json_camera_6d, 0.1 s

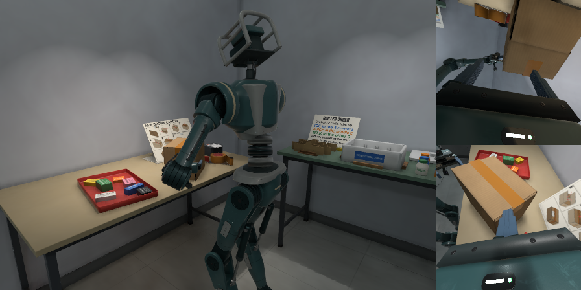R -103 -102 1706, -67 64 -37, -72 -43 54, 0. L -143 89 1372, 11 -23 97, -99 -3 11, 100. Base. Camera 552, 0 -97 -24
{"right": {"position": [-0.103, -0.102, 1.706], "rotation": [-0.186, -0.634, -0.751, -0.717, -0.435, 0.545], "gripper": 0.000}, "left": {"position": [-0.143, 0.089, 1.372], "rotation": [-0.008, 0.972, 0.234, -0.994, -0.034, 0.107], "gripper": 0.100}, "base": [0.000, 0.000, 0.000]}

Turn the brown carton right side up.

{"right": {"position": [-0.103, -0.102, 1.706], "rotation": [-0.186, -0.634, -0.750, -0.717, -0.434, 0.545], "gripper": 0.000}, "left": {"position": [-0.143, 0.089, 1.372], "rotation": [-0.008, 0.972, 0.233, -0.994, -0.034, 0.107], "gripper": 0.100}, "base": [0.010, 0.004, -0.004]}
